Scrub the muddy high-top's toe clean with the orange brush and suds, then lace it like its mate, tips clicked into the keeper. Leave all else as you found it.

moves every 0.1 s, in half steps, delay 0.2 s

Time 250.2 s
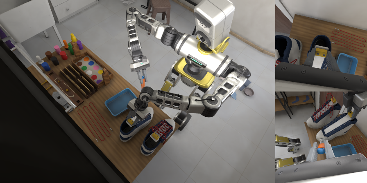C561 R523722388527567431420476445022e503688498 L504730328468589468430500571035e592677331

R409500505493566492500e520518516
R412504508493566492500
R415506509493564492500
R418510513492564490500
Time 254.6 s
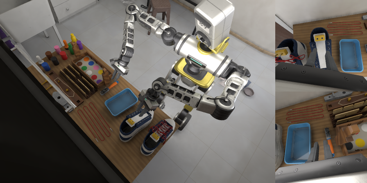C561 R475742405460583461430499572016e502684497 L515724339458584466460516590028e602669324

R506486435524462490500 L528530527480544496500
R500530422520444496500e464526411 L527532525480544496500
R498544418518436498500e472524410 L527532525477544495500
R498542418519436500500e478522408 L528532527477544495500
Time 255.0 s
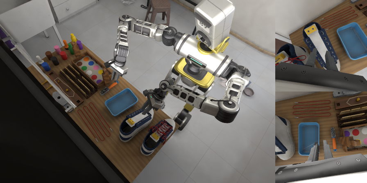C561 R477731391479594474418497556016e490692474 L522731345448579469496534594028e607669320

R498542418519436500500 L528532527480546496500
R496540419517434501500 L528532527480546496500
R496542419517434501500 L528530527480544496500e507498496
R495542422517436501500 L528532529478544497500e502498499
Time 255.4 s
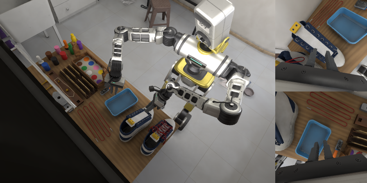C561 R477739375490597479402493517016e487696458 L527737350441577474525547585028e609669319

R495540422517436501500 L530532526478544497500e504498499
R495540422517434501500 L524526522484536497500
R493540420517434501500 L512512511491518499500
R494532437515448501500 L503502503497504499500
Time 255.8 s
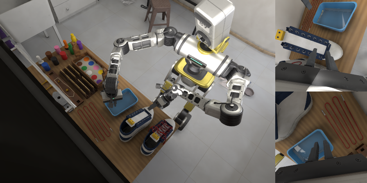C561 R476748358498599490405495468016e488698434 L534744356436575482551559563028e610669318

R496516468507474502500 L500500500
hold
hold
hold
